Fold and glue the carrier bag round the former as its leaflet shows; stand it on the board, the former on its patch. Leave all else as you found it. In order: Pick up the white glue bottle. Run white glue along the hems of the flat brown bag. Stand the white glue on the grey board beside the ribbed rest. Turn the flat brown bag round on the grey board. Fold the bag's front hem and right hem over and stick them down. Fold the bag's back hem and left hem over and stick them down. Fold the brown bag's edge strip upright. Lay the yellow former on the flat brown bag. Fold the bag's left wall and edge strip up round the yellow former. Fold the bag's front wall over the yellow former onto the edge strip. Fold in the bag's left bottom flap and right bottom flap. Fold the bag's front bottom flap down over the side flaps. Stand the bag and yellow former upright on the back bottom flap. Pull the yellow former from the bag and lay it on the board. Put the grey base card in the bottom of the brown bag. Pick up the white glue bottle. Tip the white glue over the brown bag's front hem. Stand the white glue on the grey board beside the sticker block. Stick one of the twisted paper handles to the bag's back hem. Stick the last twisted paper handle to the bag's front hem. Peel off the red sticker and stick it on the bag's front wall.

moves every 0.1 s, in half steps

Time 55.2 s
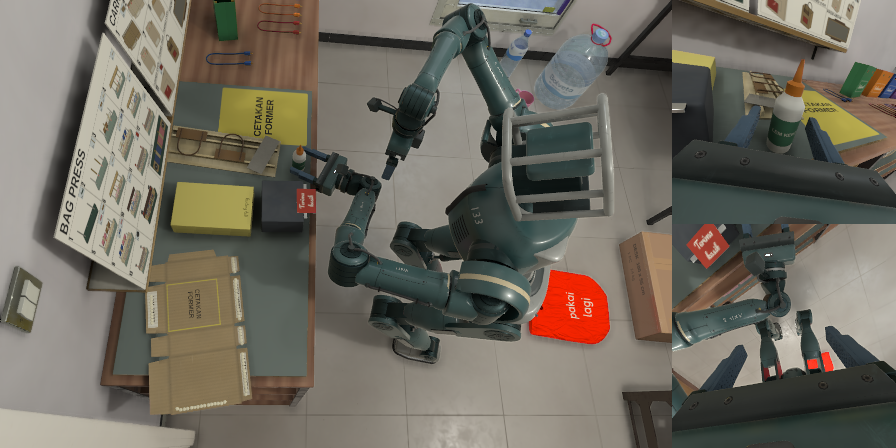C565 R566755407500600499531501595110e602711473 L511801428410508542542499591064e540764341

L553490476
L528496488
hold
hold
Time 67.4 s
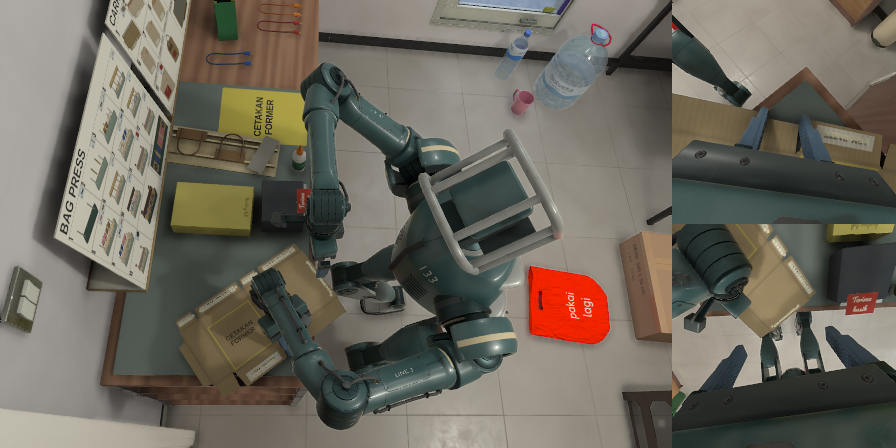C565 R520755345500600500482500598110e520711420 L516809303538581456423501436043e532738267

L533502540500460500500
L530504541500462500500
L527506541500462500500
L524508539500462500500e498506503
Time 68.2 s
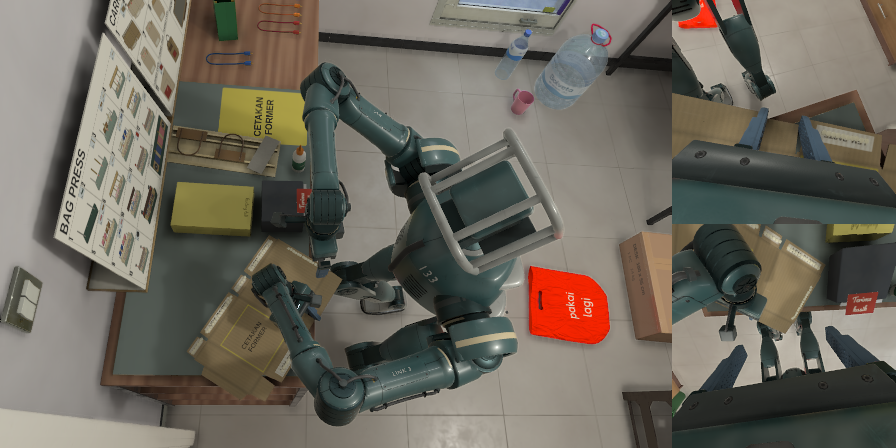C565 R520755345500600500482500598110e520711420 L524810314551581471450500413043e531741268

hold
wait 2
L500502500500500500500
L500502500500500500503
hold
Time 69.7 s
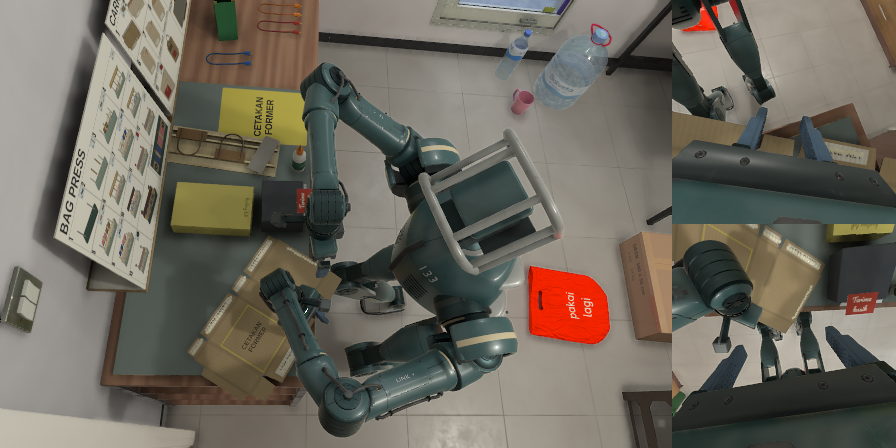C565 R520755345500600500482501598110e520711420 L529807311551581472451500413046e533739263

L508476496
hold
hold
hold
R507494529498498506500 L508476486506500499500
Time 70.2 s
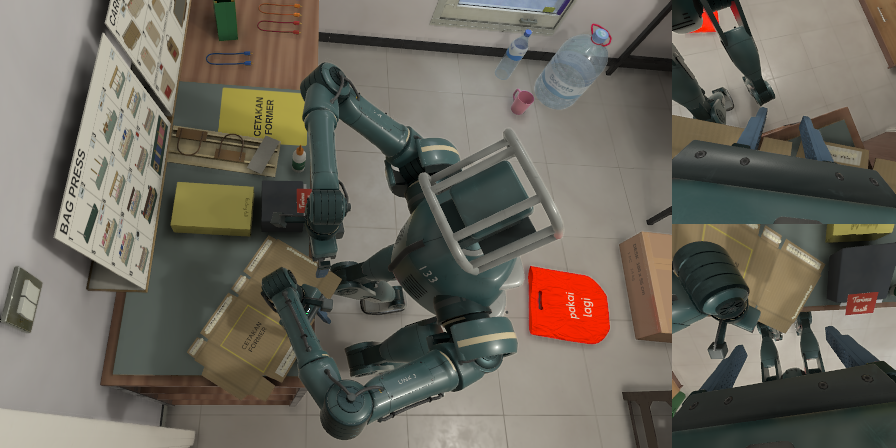C565 R520755345500600500482500598110e520711420 L529805311551581472451500413046e534737262

R508492555497494515482 L509454480511500498507e522476464
R503520551493494524500 L481450499513500502500e514476483
R492560526491494530472 L444466531514500508509e495486521
R480586501493494531500e498518520 L418484555515500513500e480496547
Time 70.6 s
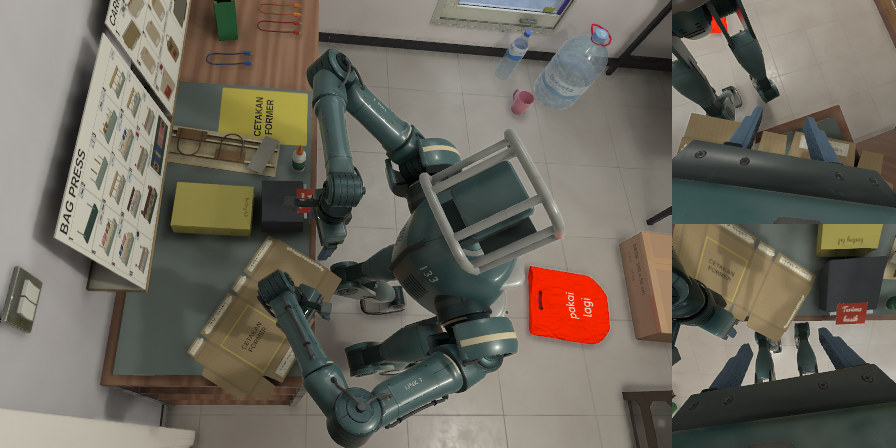C565 R521760354484599495478502597088e523713432 L525797311549585479451507413058e536733260

R478590482493494531479e488514496 L410498566512500518505
R479588468491496530500e480514476 L407508569511500522500
R478588462491496530490 L406516571511500522500
R474586457493496531500 L408522572512498525500
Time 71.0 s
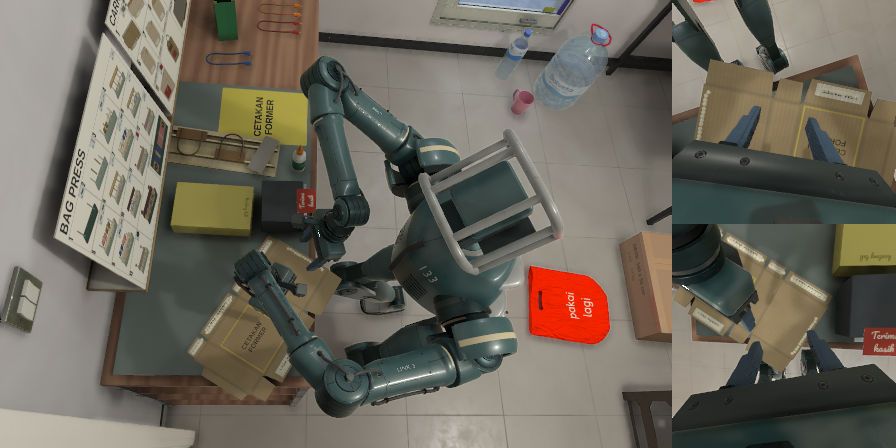C565 R516778348463592488474502597060e519716427 L506797325537592487450508414063e531735273

R474584453491496533500 L407526574510498527500
R472580449490496535500 L410530573511498530500
R472576446490496535500 L412532573510498531503e490520571
R472568446490498535500 L420534566510498531500e492520563
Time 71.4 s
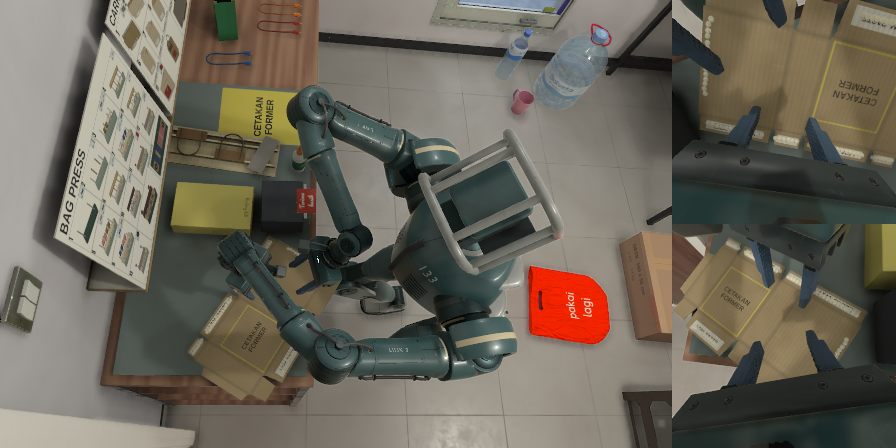C565 R510796338442580482471501596060e513722411 L488803340519598494450505413067e528740288

R475558448491498533500 L430532558509500529500e497518554
R479544456493498527500 L444528549509500526500
R485530465495500521500 L458522536507498522500
R492514480496500512500 L478514521
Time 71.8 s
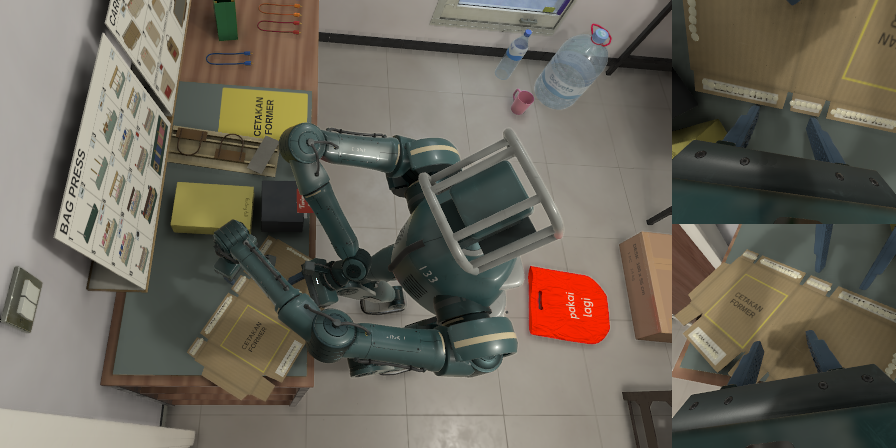C565 R506806328428566477470500596060e510730395 L476809350501600500450501413066e527743297

L493506507
R498500499499500502500
hold
hold
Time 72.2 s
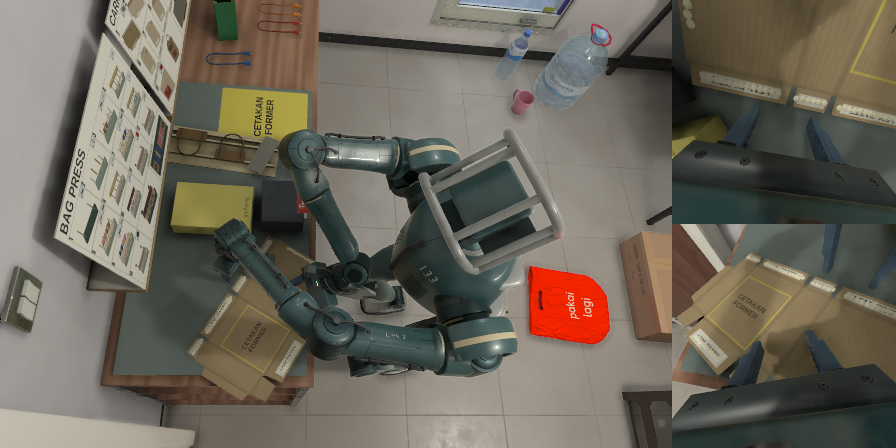C565 R506806327427564477470501595060e510731393 L475809351500600501451500413066e527744298

R500508500 L500504500
R500518500 L500510500
R500522497 L501516498
R500518497 L504516498
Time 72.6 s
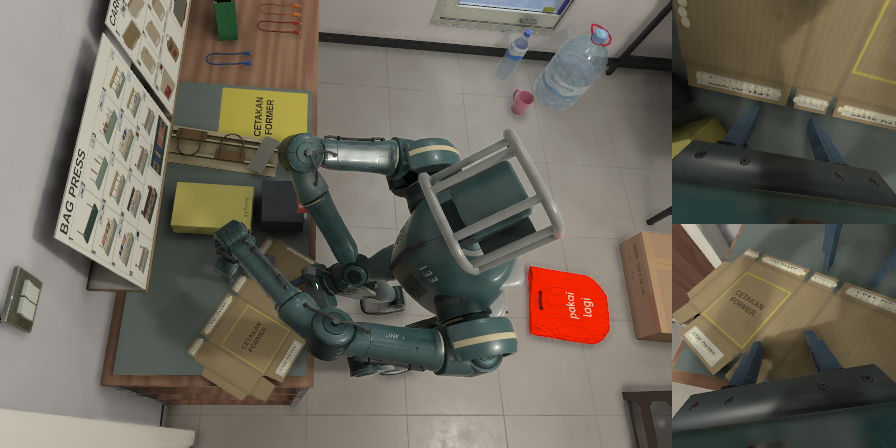C565 R506809327427564477470501595060e509733392 L475811351500600501451500413066e527745297

R500514500500500500500 L509510494
L513504492
L512498494
L508494496
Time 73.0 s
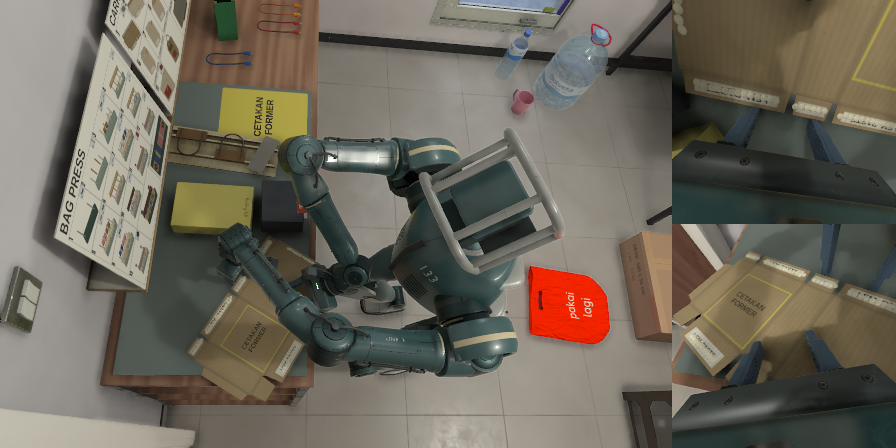C565 R506809327425562476470501596060e509734391 L476812350499600501451500413066e527744294

L512488494
L516486491
L521488488500500497500
L528494485
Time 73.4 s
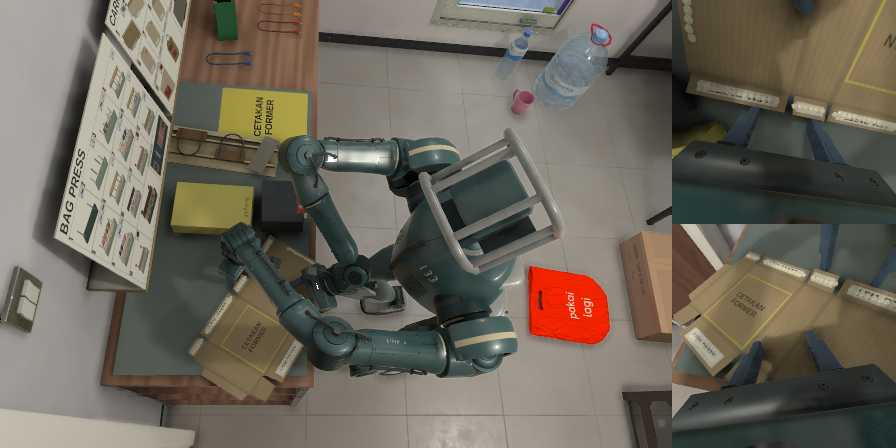C565 R506809327425562476470501595060e509734391 L478808349498600502451500413066e527742291

L531504483
L530508482e502490472
L527508482e504486473
L526510484
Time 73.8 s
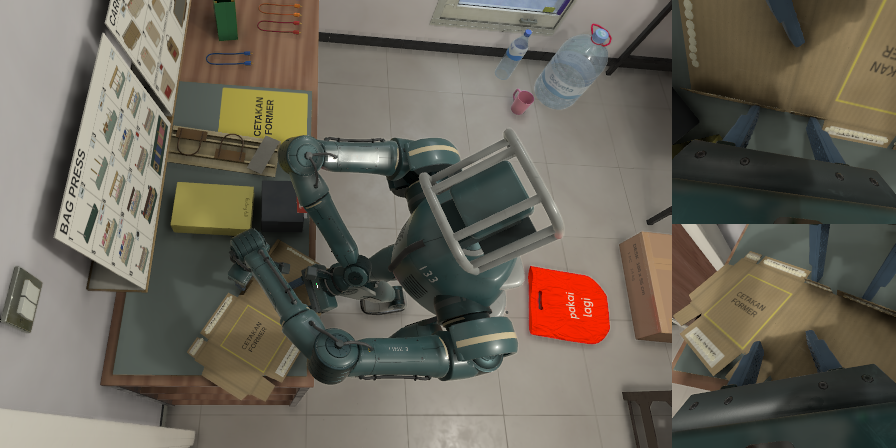C565 R506809327425562476470501595060e509734391 L484809346499600501451500413066e528739285

L520518489
L512522494
L505516496
hold
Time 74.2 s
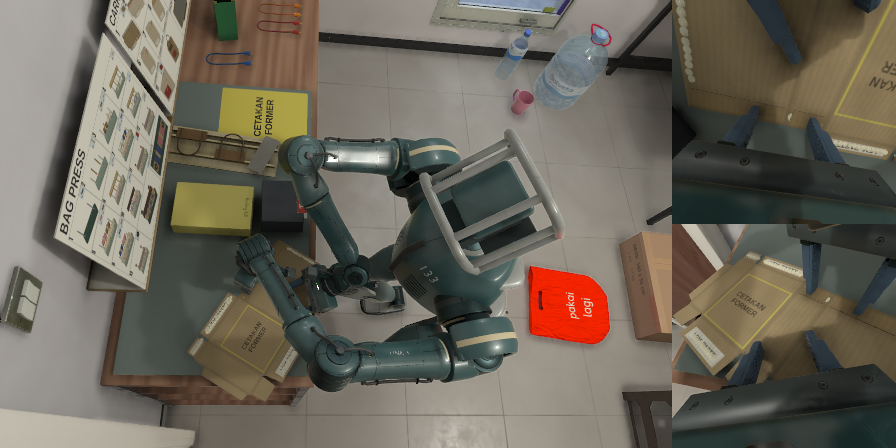C565 R506809327425562476470501595060e509734391 L487811344499600501451501413066e528740283

hold
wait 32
R497494493 L493488493
R493476483501498496500 L484470484500500500500
R477468457500494497500 L461462465502500504500
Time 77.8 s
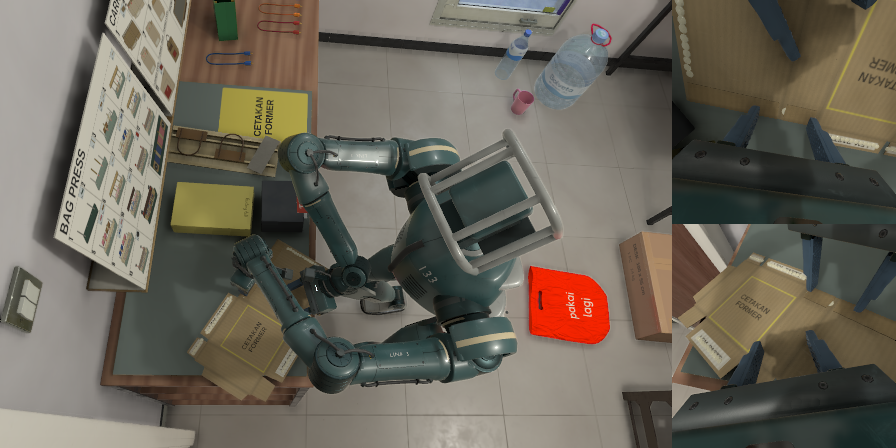C565 R505806324427564476469501595060e510732392 L484808342499600501451501413066e529739282

R466474437501492498500 L442470447
R459486422501492498500 L427484434502500504500
R460494418500492500500 L424494430502500504500e500510490
R460498418500494500500 L424500430502500504500e500512497
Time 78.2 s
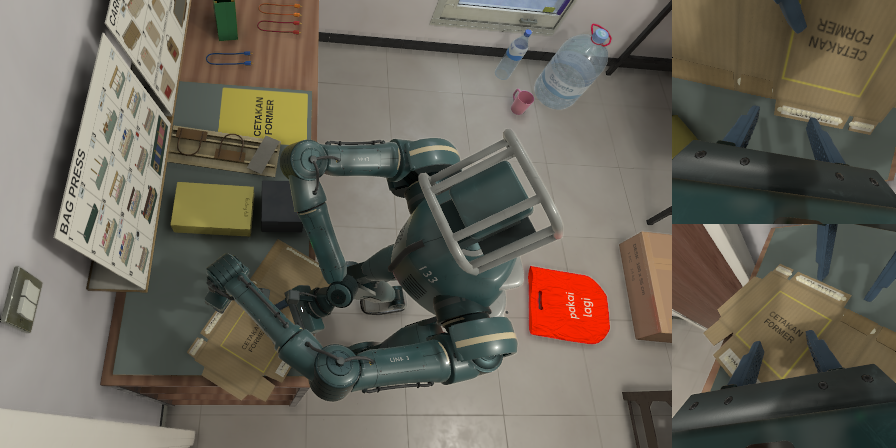C565 R497803308429564472464500593060e511731387 L470805328496600503451501413066e529740278

R460502418500494500500 L424504430502500504500
R462506425498492499500 L432512437502500504500
R467508433498492499500 L440514446501500506500
R473512447500494500500 L452518457
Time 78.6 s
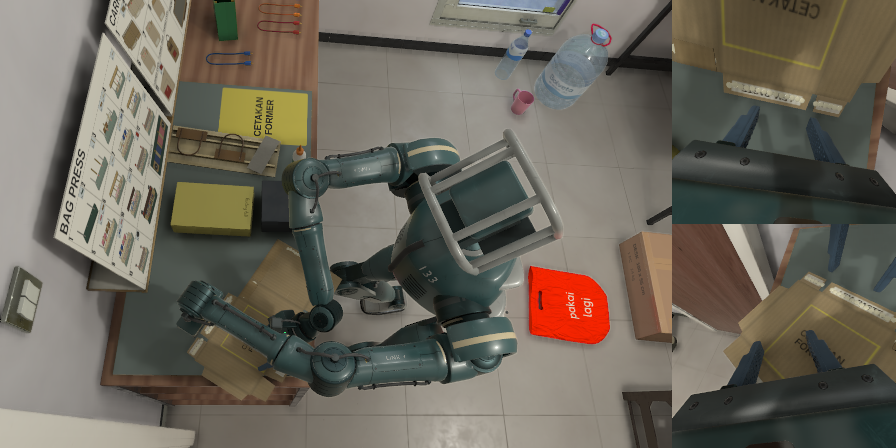C565 R489804293430565469460501592060e513735378 L456807316494600504450501413066e528745281

R483514461500494500500 L464520468500500503500
R492512480 L480514483500500503500
R495504494500498500500 L493506495
hold
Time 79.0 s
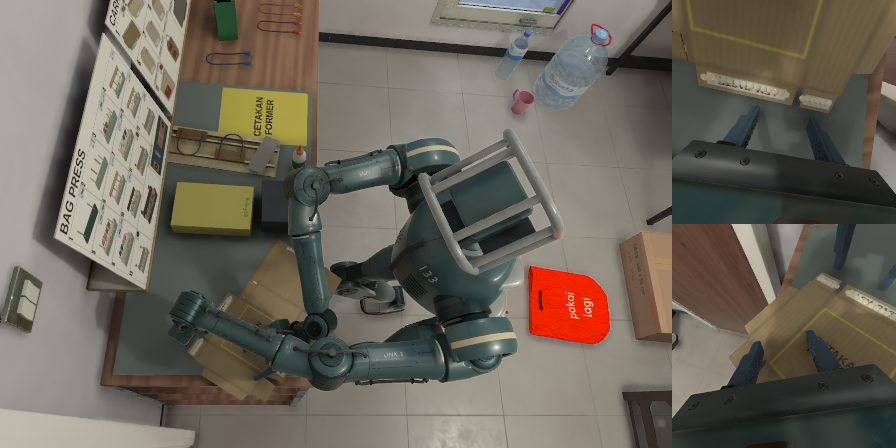C565 R487806289431565468458501591060e513738375 L453809312493600505450501413066e527749284

R500500500
R500502500
R500510500 L500504500
R500518500 L500510500
R502522501 L501516498
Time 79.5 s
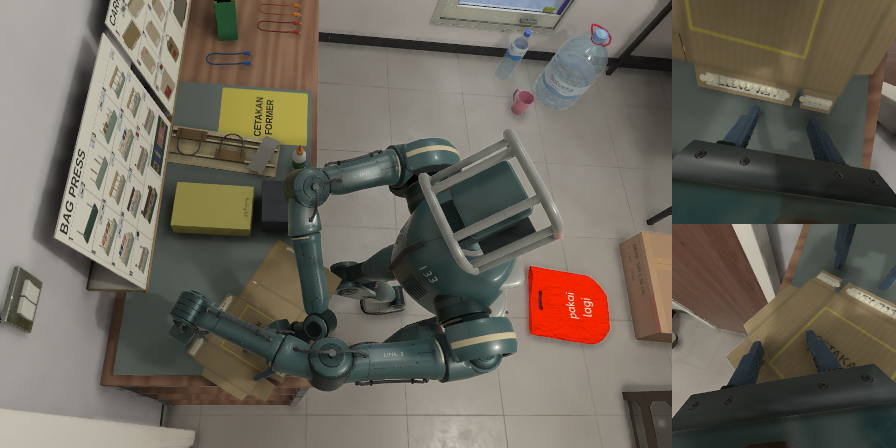C565 R487808289431565468458501591060e513739374 L453810312492600505450500413066e527749284

R502520501 L504516498
L508510496
L512504494
L510498492
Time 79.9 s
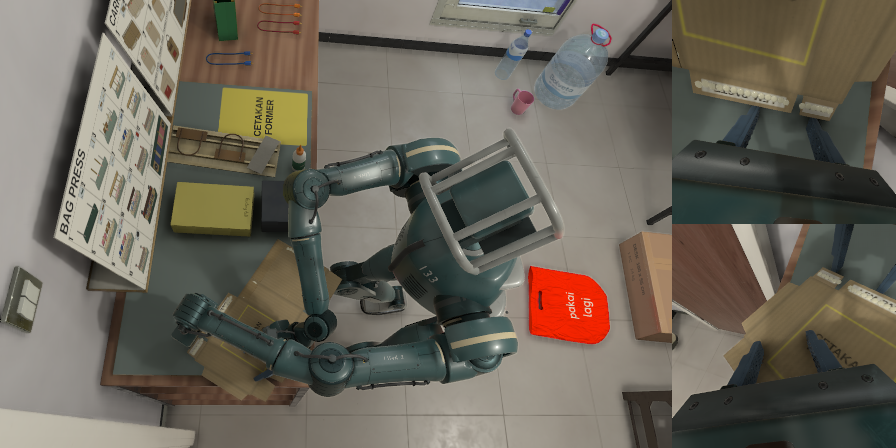C565 R487809289431564467458501591060e513740374 L454812312492600505450500413066e528749280

L508492496
L509490494
L513486492
L515488489
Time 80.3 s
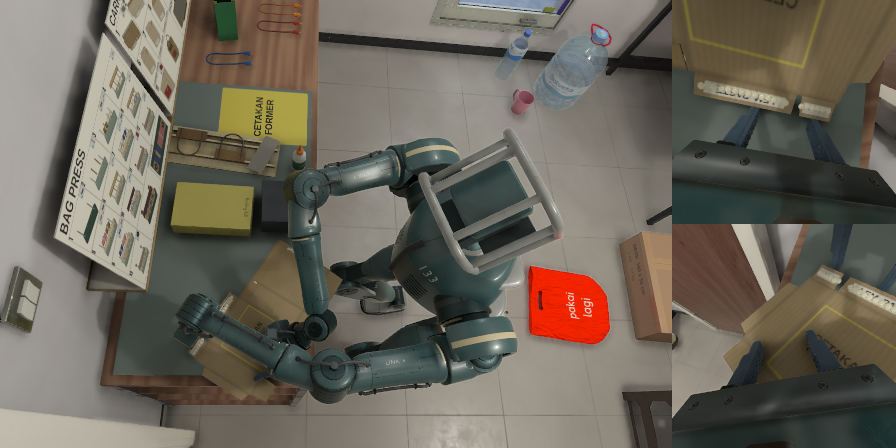C565 R487809289430564467458501591060e513740374 L455810311491599505450500413066e528747277

L520492485e506482475
L524498483e509482470
L530506482
L530514482
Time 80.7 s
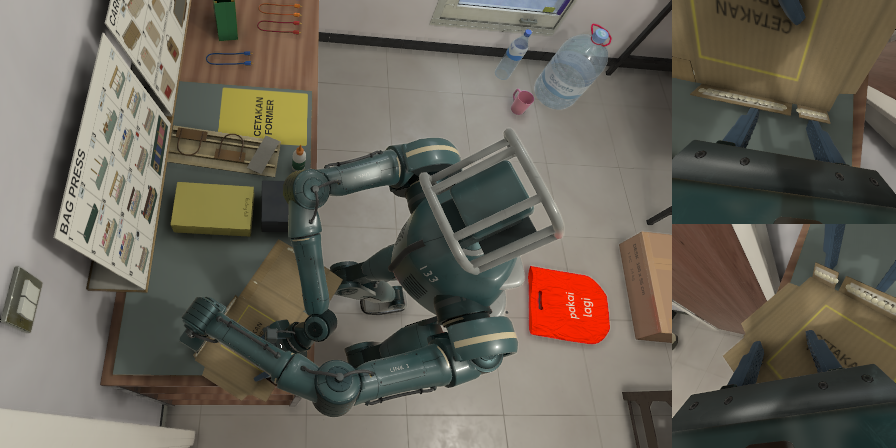C565 R487809289430564467458501591060e513740374 L460808309492600505451500413066e530744271

L526518484
L516522487
L509522494
L502516497
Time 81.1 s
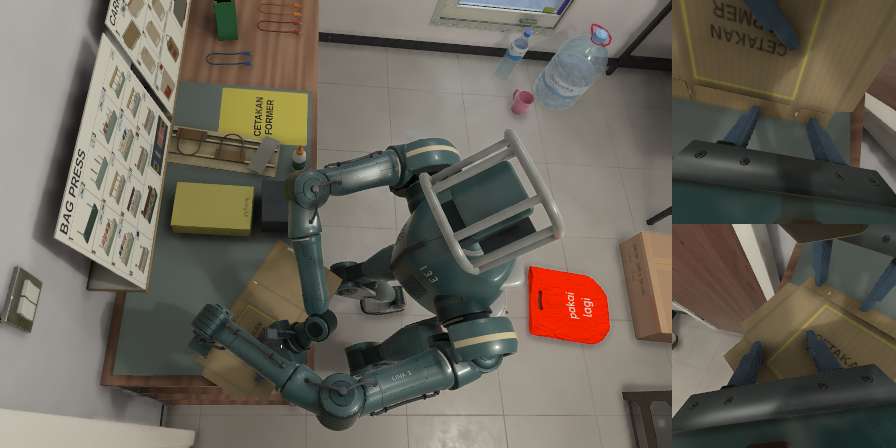C565 R487809289430564467458501591060e513740374 L464811306492600505451500413066e532744266

hold
hold
R500512500
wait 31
L502488487500502497500
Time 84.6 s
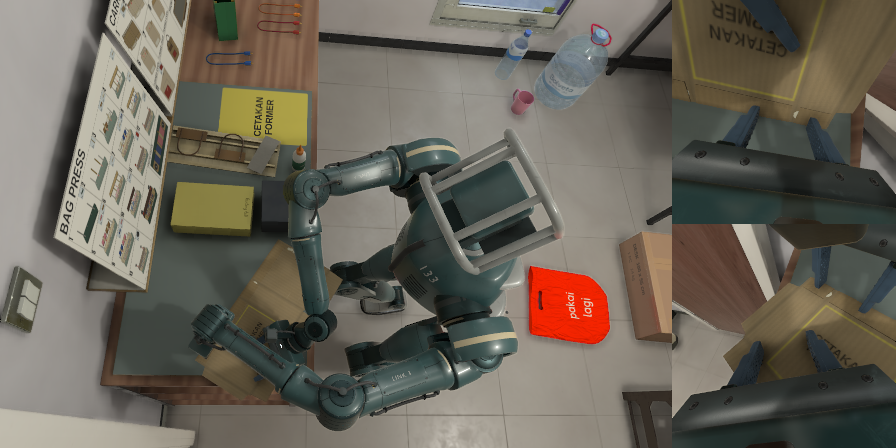C565 R487809289430564467458501591060e513740374 L464811306492600505451500413066e532745266

L503472471500502493500
L505470445499500492500
L506488426498500489500
L506506426498500489500e510500478
